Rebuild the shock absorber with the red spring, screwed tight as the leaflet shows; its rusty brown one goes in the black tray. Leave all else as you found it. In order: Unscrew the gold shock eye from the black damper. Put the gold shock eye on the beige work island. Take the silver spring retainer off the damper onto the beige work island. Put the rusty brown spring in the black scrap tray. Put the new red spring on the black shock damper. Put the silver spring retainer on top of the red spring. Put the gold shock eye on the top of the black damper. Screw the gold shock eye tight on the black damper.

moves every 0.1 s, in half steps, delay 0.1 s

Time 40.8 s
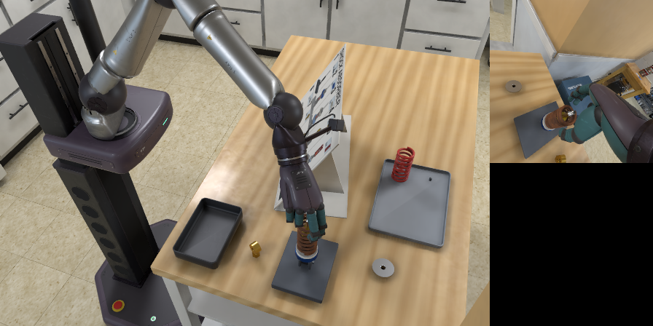C546 R519683387500600500526500403059t515510625i524584626m506584625r490540566l479539560e456589469

hold
hold
Rt500506500i500495500m500494500
Rt500512500i500489500m500488500
Ri500489500m500488500
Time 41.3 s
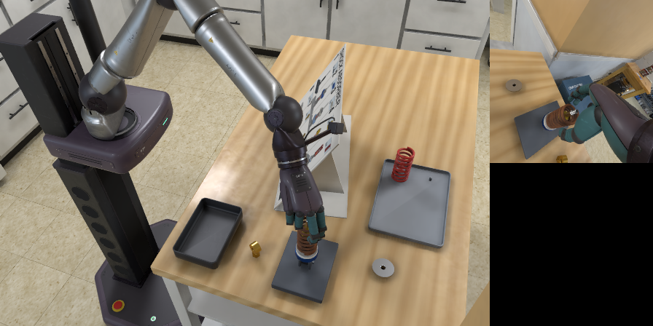C546 R520685387500600500526500403053t515513625i524581626m506581625r490540566l479539560e456589469

Rt500510500i500492500m500493500
Rt500504499i499498499m500499499r500500499l500500499
Rt501512497i499495498m500496498r500500497l500500497
Rt502520495i499491498m500491497l501500497
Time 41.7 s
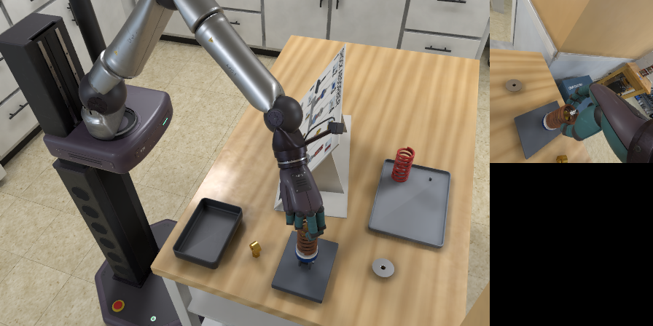C546 R520685387500600500526500403039t515520624i524574625m506574625r490540565l479539559e456589469

Rr500500497
Rt501520495i499488498m500489497r500500497l501501497
hold
Rr500500497l500500498
R497486500t502521495m499489497r499500497l500500498
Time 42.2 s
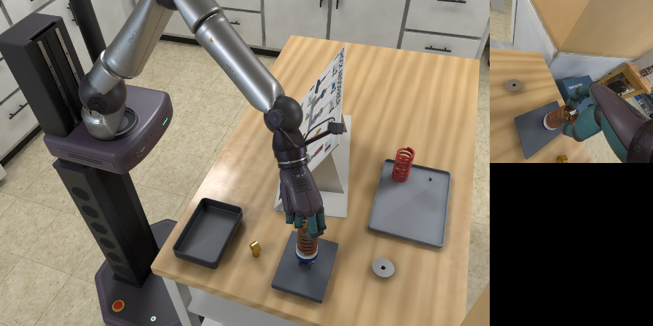C546 R520685387500600500526500403038t515521624i524573625m507573625r491540561l479540555e456589469

R497472500
R498444499r500501498l500501498
R498420499
R498398499
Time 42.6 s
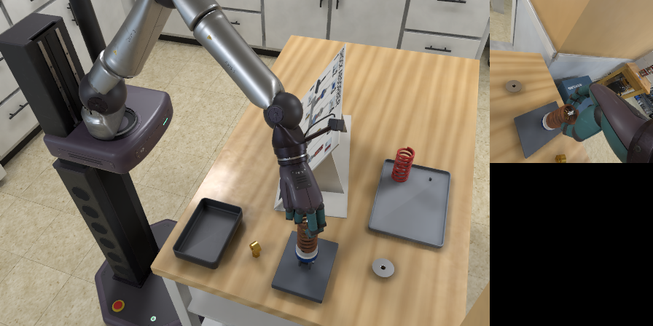C546 R520681387500600500526500403037t515520624i524573625m506573625r490540558l479540553e455588470

R497388500r499501499l500501499
R497382500
R493386502499502502500
R477402510499508502500m500490497r500501499
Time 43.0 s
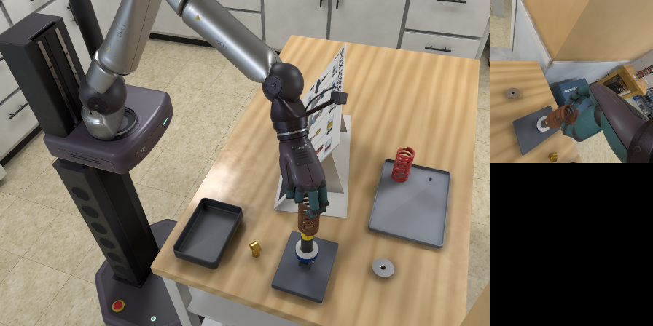C546 R520661387500600500526500403037t515520624i524573625m506573625r490541557l478542552e446581470

R454428519500516500500
R426480531500526500500
R407528538500532500500
R398566544502536501500
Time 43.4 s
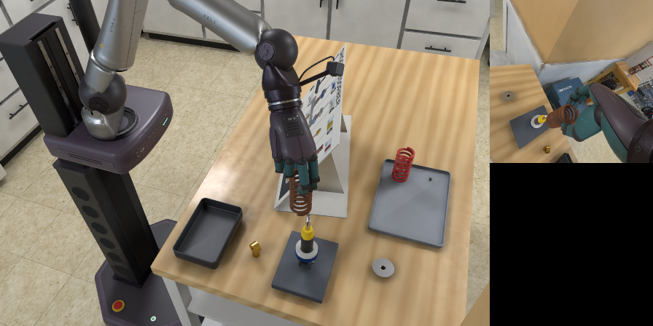C546 R512651391500600499516499401038t515520624i524573625m506573625r490542556l478542551e439577476

R394576546500538500500
R391578546500540500500
R391578546500540500500
R391578546502538501500e483498530
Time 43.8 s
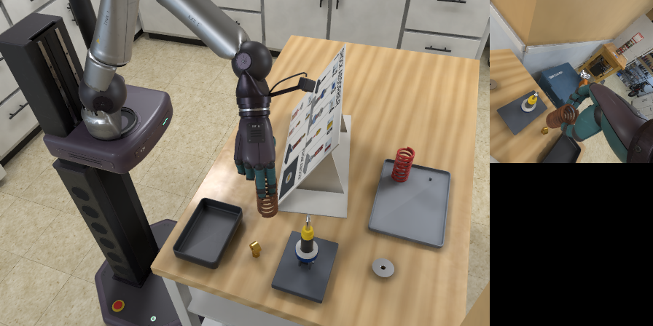C546 R496662397501600499496499400038t515520624i524573625m506573625r490542556l478542551e435575481

R392578544502538501500e490500528
R391578546502538501500e496502527
R392578544500540500500e503506531
R395576544499538502500
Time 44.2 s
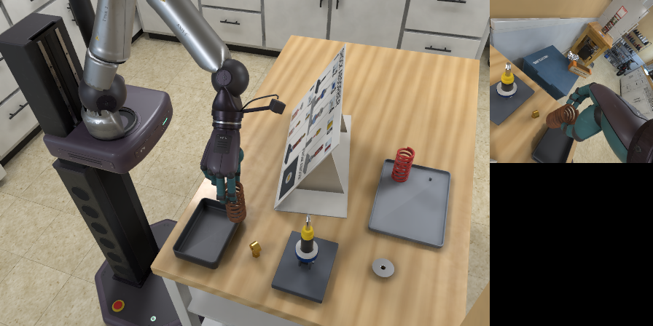C546 R476678406501600500471500404038t515520624i524573625m506573625r490542556l478542551e432575488

R403572540499534502500
R428564529502526501500
R455554518502516501500
R479534506
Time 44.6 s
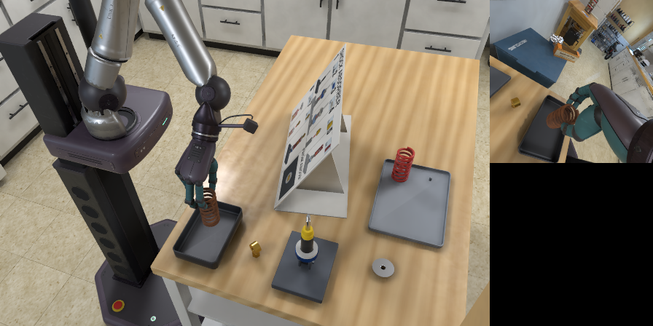C546 R461690413500600499453500412038t515520624i524573625m506573625r490542556l478542551e437578492

R490516502
hold
hold
hold
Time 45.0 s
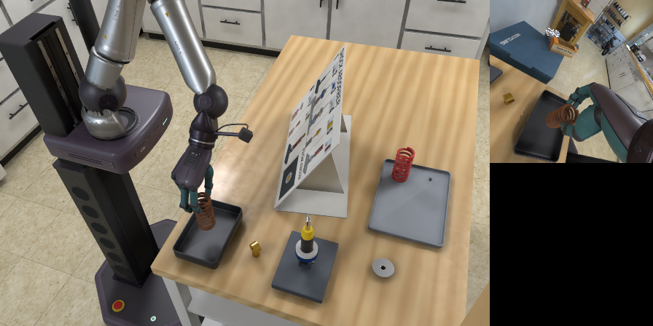C546 R460694413500600500452500412038t515520624i524573625m506573625r490542556l478542551e439579493

R498514499
R498532499
R498546499
R498548499
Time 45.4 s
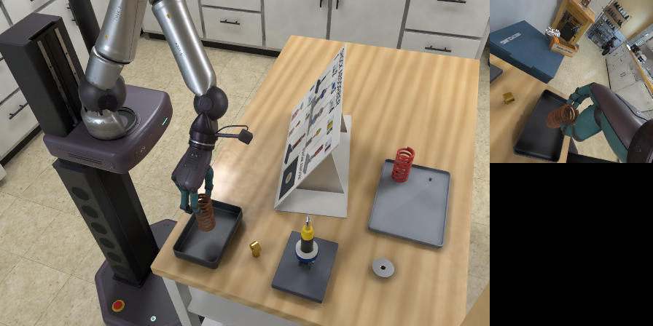C546 R460697413499600500452499412038t515520624i524573625m506573625r490542556l478542551e443582493

R496538499
R496526499
R496518499
R498512499
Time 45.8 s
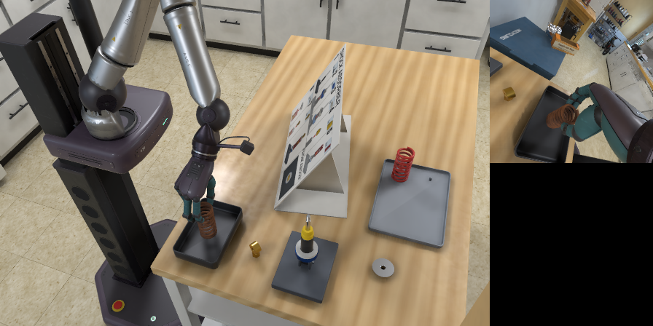C546 R460704413499600500452499412038t515520624i524573625m506573625r490542556l478542551e449586492

R498508499
hold
hold
hold
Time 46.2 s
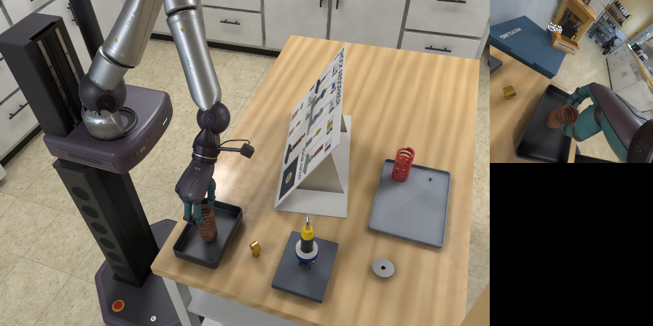C546 R460705413499600500452500412038t515520624i524573625m506573625r490542556l478542551e450587492

R497500500500498500500t500511498i499494499m500495499
R497500500500494500500t499500500i500499500m500499500
Rt500498500i500502500m500502500
R497496500t500496500i500504500m500504500
R498486499t500490500i500511500m500511500r500499502l500499501
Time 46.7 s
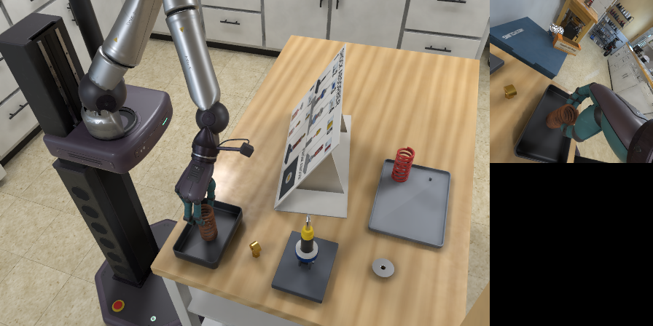C546 R460705413499600500454499411042t515518624i524575625m506575625r490542556l478542551e449586493

R498472499t500488500i500512500m500511500r500497503l500498504
R498446499t500492500i500508500r500499506l500499503
R498420499i500502500r500500504l501499506
R507394503501496498500r500499503e393440493
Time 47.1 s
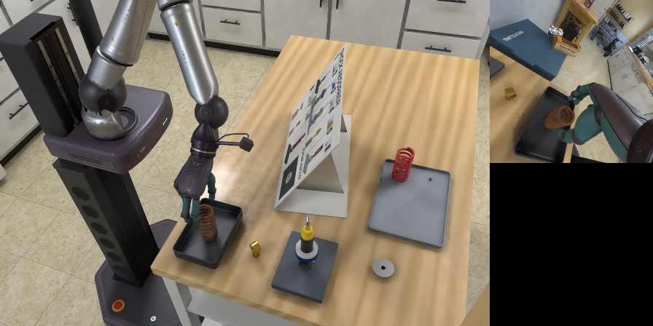C546 R460698413499600500454499411064t515507624i524587626m506586625r490540562l478540556e442582493

R518378507501492498500r500500502e376438485
R538374513500484500500r500500502e377446478
R557380518500478500500r500500502l500500501e395460474
R580396526500468500500r500500502e426474477
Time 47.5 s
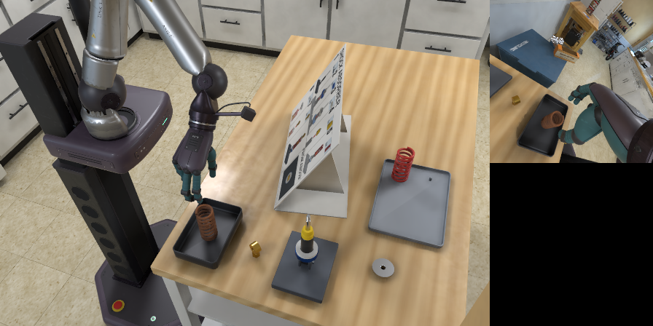C546 R465677415500600500461500408064t515507624i524586626m506586625r490540564l479539559e422572490

R597414532500462500500
R614434538502456501500
R621450541503454500500
R625460542503452500500
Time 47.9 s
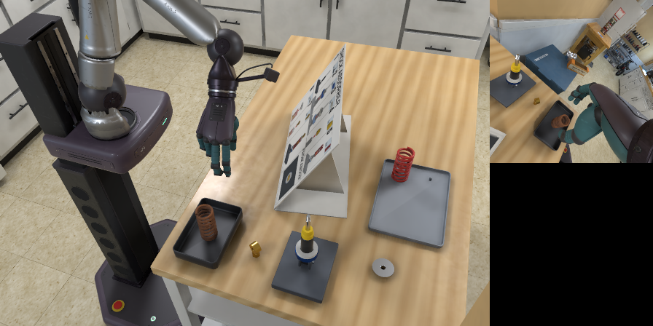C546 R484664422500600501484501401064t515507624i524586626m506586625r490540565l478539559e418571489

R627464543501450498500r500500501
R627464543501450498500
R627464543501450498500
R625464542503450500500
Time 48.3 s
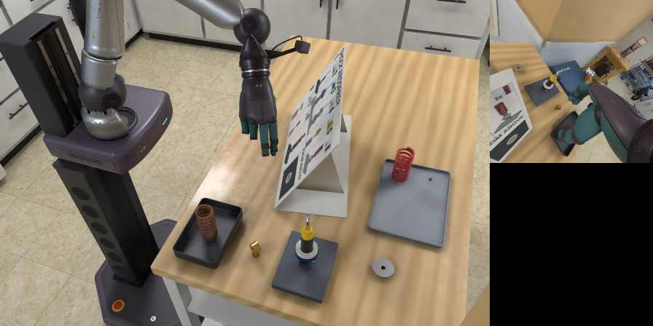C546 R506658429499600501513501401064t515507624i524586626m506586625r490540566l479539559e425573490

R627466540503450500500
R627466540503450500500
R627466540501450498500
R625466542501450498500
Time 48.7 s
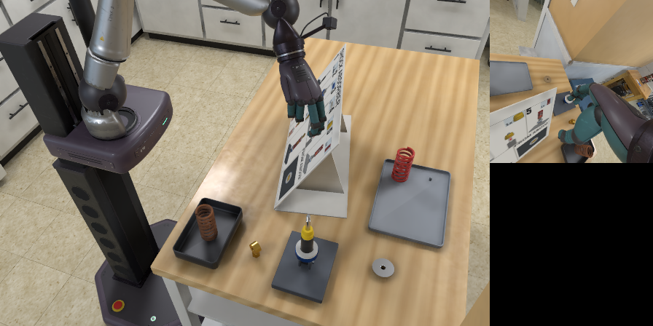C546 R528653437498600502542503409064t515507624i524586626m506586625r490540566l479539559e434576489

R627470543501450498500
R628478542503450500500
R629490540503450500500
R629504540503452500500
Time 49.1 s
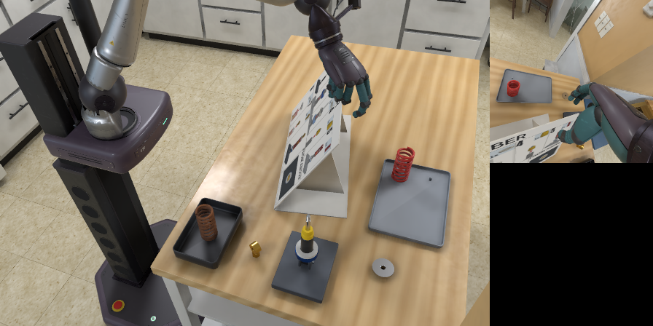C546 R550649444496600502566504425064t515507624i524586626m506586625r490540566l479539559e447583485

R627520540501452498500
R621542538501456498500
R613562535503458497500
R600582529503464500500
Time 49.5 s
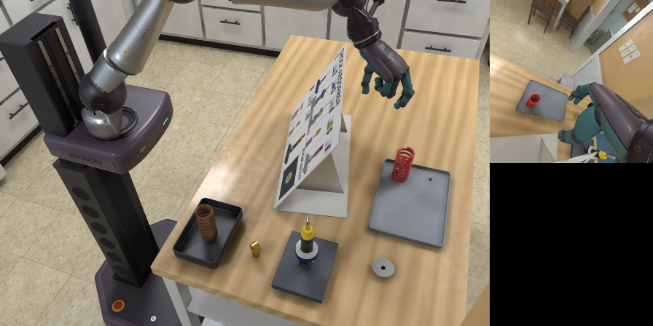C546 R572655451495600502584505446064t515507624i524586626m506586625r490540566l479539559e462595479

R586598523501468498500
R570614518501476498500
R558624514501482498500
R542630508501488498500
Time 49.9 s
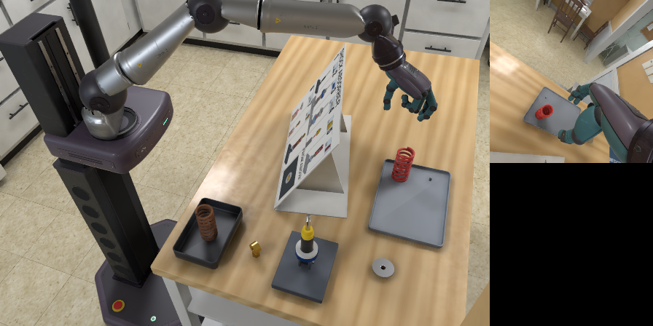C546 R584670455495600501591505459064t515507624i524586626m506586625r490540566l479539559e471607475

R532632505501492498500
R520618501
R513598500
R506560499501498498500
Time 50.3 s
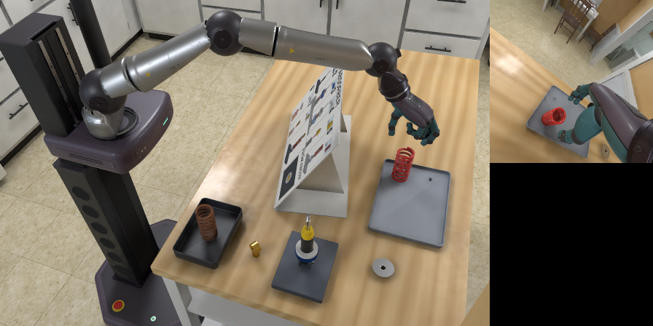C546 R590692456495600502593506464064t515507624i524586626m506586625r490540566l479539559e479620473

R500528500
hold
hold
hold
hold
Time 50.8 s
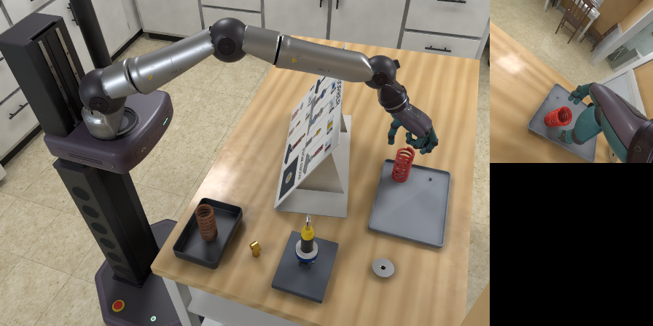C546 R591697456495600502593505465064t515507624i524586626m506586625r490540566l479539559e480624473

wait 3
R497498497
hold
hold
R495508496t501504500i500499500m500498500
R495518493t501513500i499495500m500494500r500501498l500500498
R495528493t500506500i499497500m500497500r500500499l501500500
R497530495t500498500i500499500m500501500r500500501
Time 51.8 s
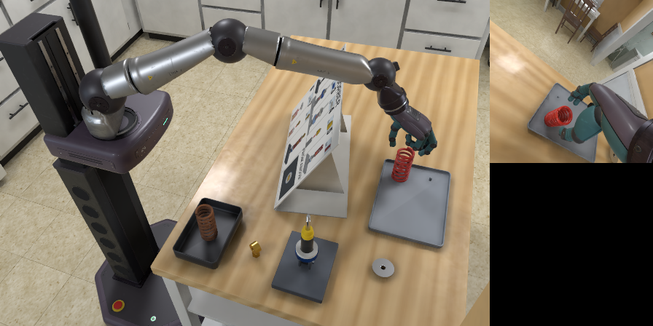C546 R591700455495600502593505465052t515515624i523583626m506582625r490540565l479539558e481625473

R497530497i500502500r500500501l500500501
R498528499
R498518499i500501500
hold
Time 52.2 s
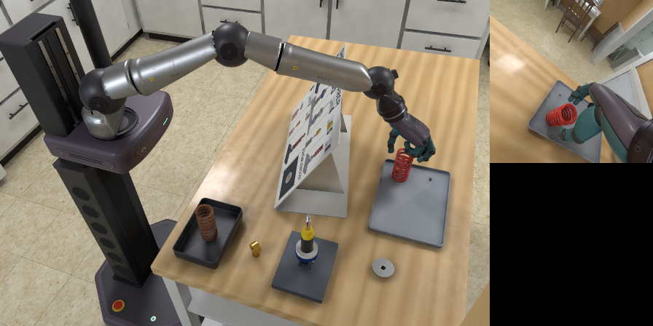C546 R591705455495600502593505465060t515510624i523584626m506585625r490540566l478539559e482628472

R496500499
hold
hold
Rt500506500i500495500m500494500
Rt500512500i500489500m500488500
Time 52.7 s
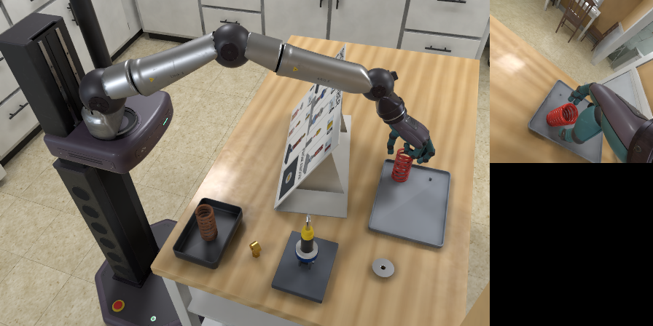C546 R591705455495600502593505465059t515510624i523584626m506584625r490540566l478539559e482628473

Rt500512500i500488500m500488500
Rt500510500i500489500m500490500
Rt500504499i500499499m500499499
Rt501512497i499496498m500497498r500500497l501500498
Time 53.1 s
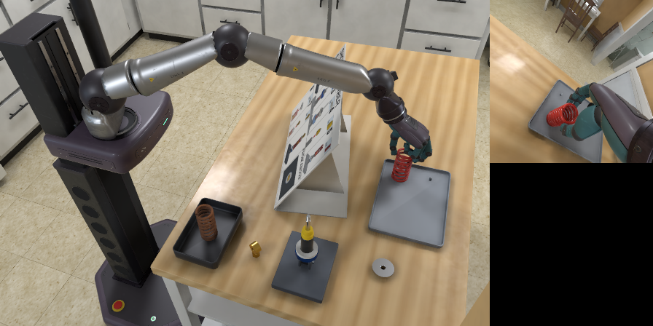C546 R591705455495600502593505465040t515519625i524574626m506573626r490540566l478539559e482628472

Rt502520495i499492498m500493497
Rr500500497l501500497
Rt501520495i499488498m500489497r500500497
Ri499487498r500500497l500500498
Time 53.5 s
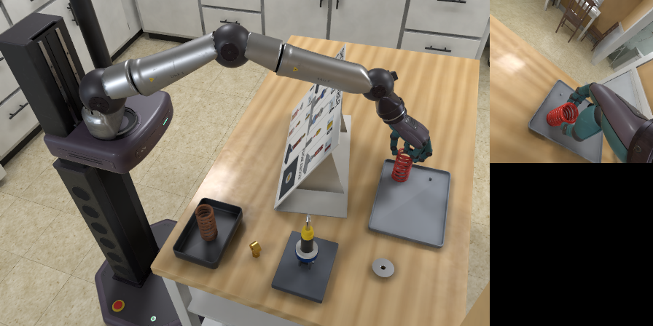C546 R591705455495600502593505465038t516521624i524575625m506574625r490540563l479539557e482628473

R497494497r500500497l500500498
R496486499i499488498r500500497l500501498
R496472499
R497448500r500501497l500501498
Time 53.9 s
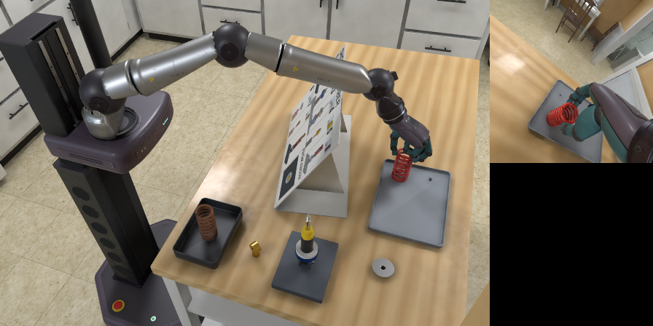C546 R591705455495600502593505465038t515521624i524574625m506573625r490540560l479540554e481628472

R495428496
R483410476498498499500
R466406450500494500500r499501499l500501498
R449414423500492500500
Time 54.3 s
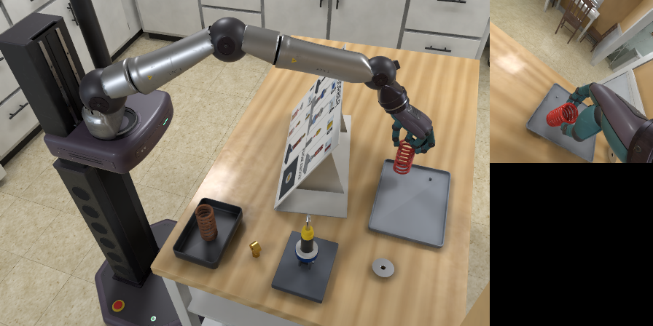C546 R590695454495600502593505465038t515521624i524574625m506573625r490541557l479541552e480622472

R437428406500488500500
R432440399500488500500r500502499
R429442397500486500500
R426442397500488500500
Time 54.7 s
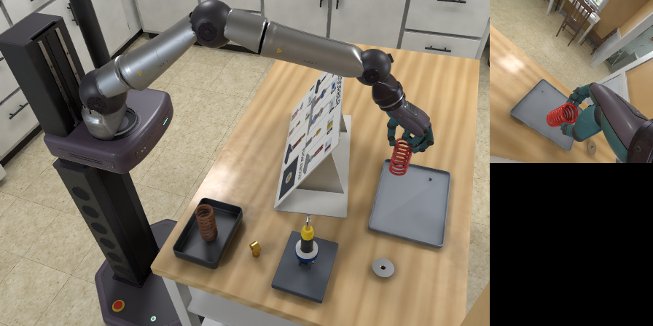C546 R581683440495600501595505470037t515521624i524574625m506573625r490542556l478542551e472608464

R424442397500486500500
R419442403502488501500
R415442408502486501500e442454448
R411442413500488500500
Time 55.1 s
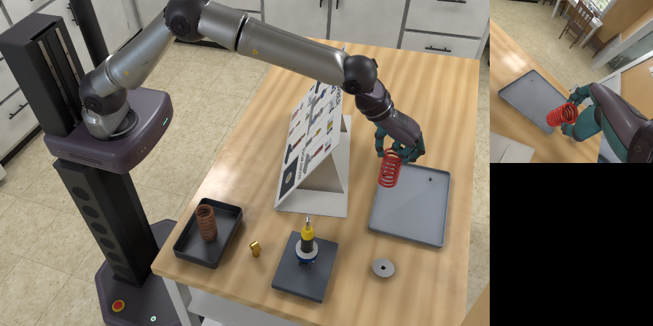C546 R569673422495600501597505478037t515521624i524574625m506573625r490543556l478542551e462598453

R407440418500486500500
R402440421500488500500
R397442427502486501500
R393442432500488500500
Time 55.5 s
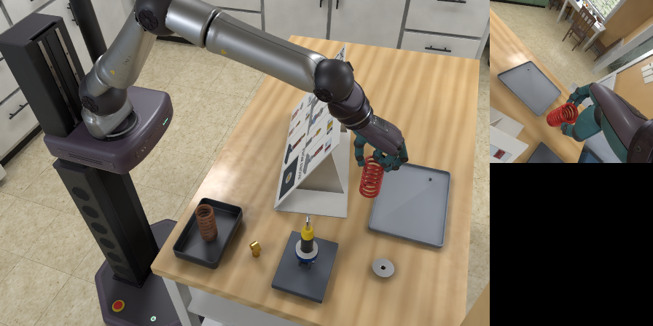C546 R552662406495600500599505486037t515521624i524574625m506573625r490543556l478542551e447588444

R389444436500486500500
R390442439500488500500
R391446441502488501500
R399456444502488501500
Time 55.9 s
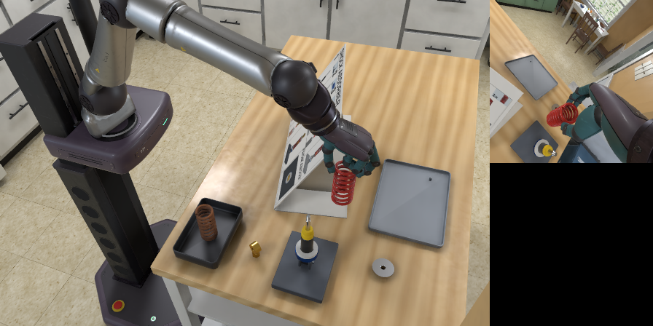C546 R533653395495600500600505494037t515521624i524574625m506573625r490543556l478542551e434581441

R412470453502490501500
R440494469500492500500
R469514485
R488518498
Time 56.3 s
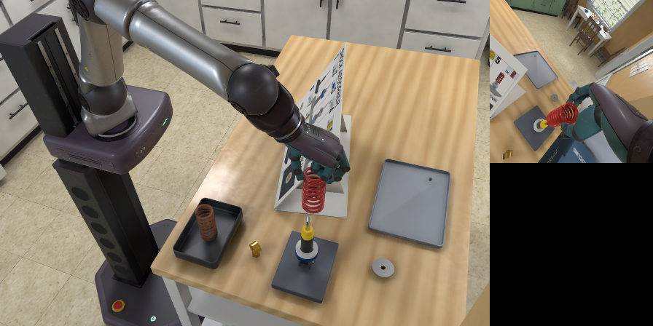C546 R520649387495600500600505500037t515521624i524574625m506573625r490543556l478542551e428579439

R496510499
Rt502520495
hold
hold
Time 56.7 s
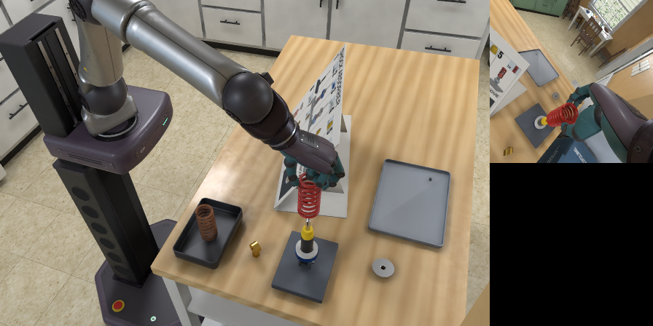C546 R519651387495600500600505500037t515521624i524574625m506573625r490543556l478542551e428579439

hold
hold
R499498502
R499498504
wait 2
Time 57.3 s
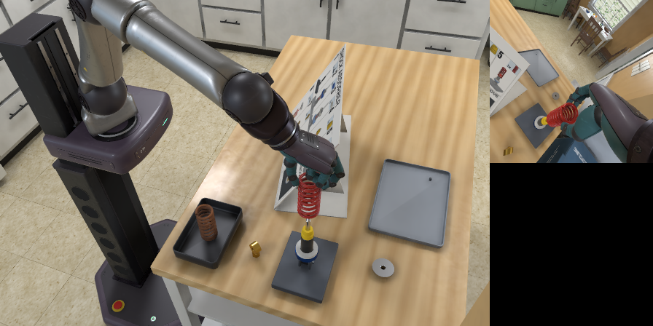C546 R519652387495600500600505500037t516521624i524574625m506573625r490543556l478542551e428579439

hold
hold
R497512497503500500500
R497530495504500498500
R497554495
